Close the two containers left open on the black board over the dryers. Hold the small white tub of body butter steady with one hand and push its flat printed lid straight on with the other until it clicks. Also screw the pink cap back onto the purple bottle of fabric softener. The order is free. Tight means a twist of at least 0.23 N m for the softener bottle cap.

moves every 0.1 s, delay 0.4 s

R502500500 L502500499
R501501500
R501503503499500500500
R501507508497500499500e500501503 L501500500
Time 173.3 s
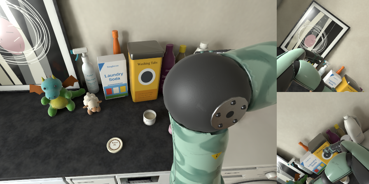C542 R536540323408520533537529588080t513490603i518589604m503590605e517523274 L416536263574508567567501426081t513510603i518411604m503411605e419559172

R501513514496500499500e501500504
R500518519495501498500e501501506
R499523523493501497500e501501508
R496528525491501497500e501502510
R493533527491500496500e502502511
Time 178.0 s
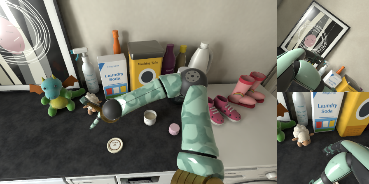C542 R465612336441581500536526590080t513490603i518589604m503590605e535554318 L416536263574508567567501426081t513510603i518411604m503411605e420559171

R539498515504513493500e515511496
R524498508503508495500e507506498
R509499502e500502500
R501500499500501499500
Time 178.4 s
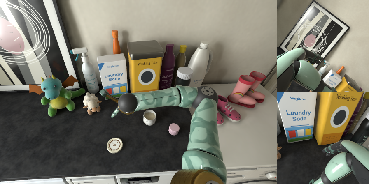C542 R488612351455587521559511580080t513490603i518589604m503590605e550572319 L416536263574508567567501426081t513510603i518411604m503411605e419560171

hold
hold
hold
hold
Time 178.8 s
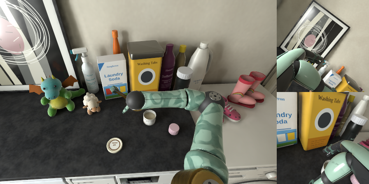C542 R495612353461588526565507576080t513490603i518589604m503590605e552573318 L416536263574508567567501426081t513510603i518411604m503411605e419559171

hold
R501499498
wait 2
R521502498499506497500 L503510503499499501500
R541503498498512494500 L505522508499497501500
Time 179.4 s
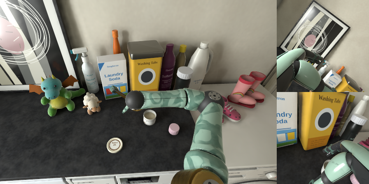C542 R495611353461588526565507576080t513490603i518589604m503590605e552573318 L416535263574508567567501426081t513510603i518411604m503411605e419559171

R548504499497514493500 L508533512498495501500
R547506500497514493500 L510542516496493502500
R536515503497512493500 L510546519496493503500
R523526506498509495500 L509547519496493503500
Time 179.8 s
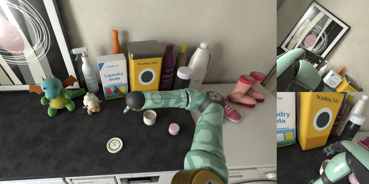C542 R501612353465590527570505571080t513490603i518589604m503590605e557575316 L417539264573509568568501427081t513510603i518411604m503411605e419561171

R508532509499505497500 L508548519496493502500
R498532508 L509547518496493502500
R497520504 L509546518496493503500
L509545517496493503500
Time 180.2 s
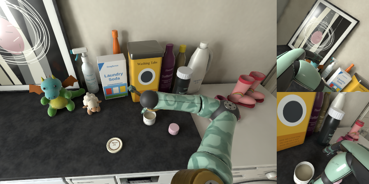C542 R518617354479593529582501557080t513490603i518589604m503590605e561578313 L420557273566514574575500434081t513510603i518411604m503410605e418560172

L509546516496492503500
L509546516497492503500
L509546518497493502500
L509546519496493502500
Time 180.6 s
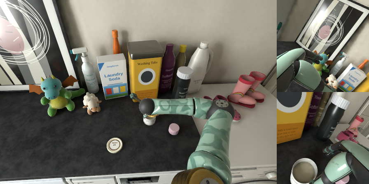C542 R519628357482594528584500555080t513490603i518589604m503590605e560578314 L424579282557521579581499442081t513510603i518411604m503410605e418552184

L508547518496493502500
L509546517496493502500
L509543517497493502500
L509541517497494502500
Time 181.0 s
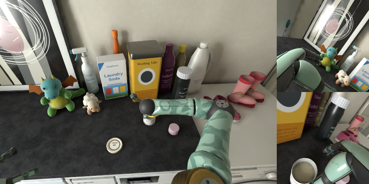C542 R519628357481594529584500555080t513490603i518589604m503590605e559578314 L427597289548526583587499450081t513510603i518411604m503410605e415553201

L509538517498496502500
L508534517
L506527514
L504519509
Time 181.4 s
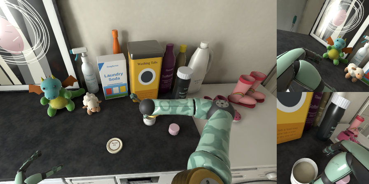C542 R519628356481594528584500555080t513490603i518589604m503590605e560578313 L431620299538533587592499460081t513510603i518411604m503410605e418568224

L502509504
L500502500
hold
hold
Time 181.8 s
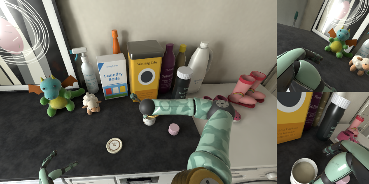C542 R519628356481594528584500555080t513490603i518589604m503590605e559578313 L434634306535534587593500463081t513510603i518411604m503410605e422580232

L500500498
R500500499
L500500497
hold
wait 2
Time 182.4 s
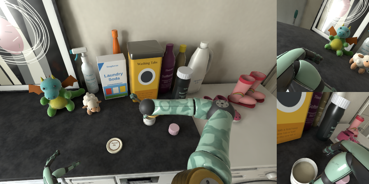C542 R519628356481594528584500555080t513490603i518589604m503590605e559578313 L434636307535534587593500463081t513510603i518411604m503410605e422580232

R497512502t500503501i500498501m500499500
R494524505t500510503i500494502m500496501
R494525506t500503501i500498501m500499500
R495521505t500511502i500492502m500494500
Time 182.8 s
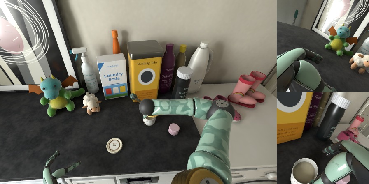C542 R519628357481594528584500555080t513490603i518589604m503590605e559578314 L434636307535534587593500463081t513510603i518411604m503410605e422580232

R497518504t500497499i500501499m500499499
R498515502
R499508500i500506498m500502500
Ri500506498
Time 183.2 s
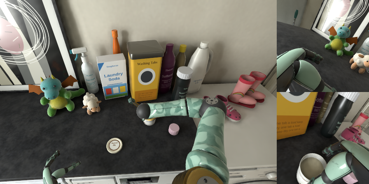C542 R516639360482594528584500555076t513497605i518583606m503586606e554578317 L434636307535534587593500463081t513510603i518411604m503410605e422580232

Ri500506498
Rt500506500i500501499m500495500
Ri500499499
Rt500506500i500498499m500495500
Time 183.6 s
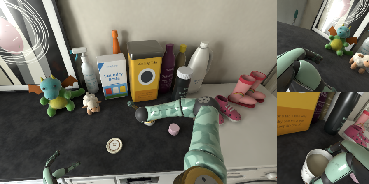C542 R515643361481594528584500555080t513493604i518584606m503587605e551579318 L434636306535534587593500463081t513510603i518411604m503410605e422580232

Rt500505500i500505499m500495500
Rt500506500m500495500
Rt500501500m500495500
Rm500495500
R500500499m500495500
